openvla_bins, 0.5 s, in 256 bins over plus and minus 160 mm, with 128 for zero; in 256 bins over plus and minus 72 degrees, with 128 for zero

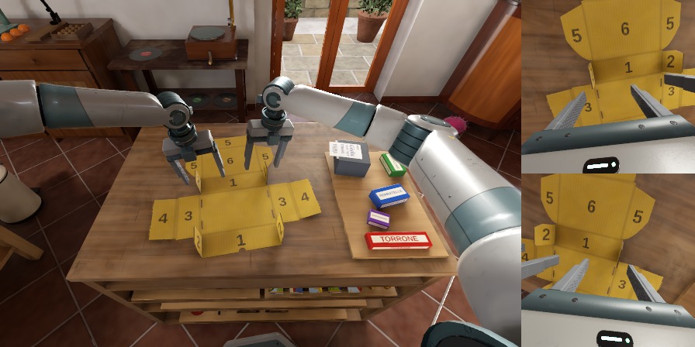R 4 -32 791, -17 66 73, 95 -8 29, 92. L -181 9 760, 11 61 78, 98 -21 2, 107. Base. Head -9 49. Camera 686, 0 -66 -75

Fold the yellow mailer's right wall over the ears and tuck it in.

138 154 104 134 110 100 183 139 180 154 136 123 132 255 128 128 128 128 128
